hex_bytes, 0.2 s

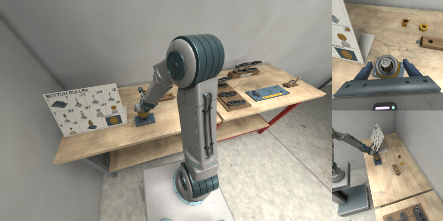R -164 559 518, -34 77 53, 84 0 54, 88. Base. Camera 700, 0 75 66, 100 0 0

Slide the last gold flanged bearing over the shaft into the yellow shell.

8C780D719800800800339800800800
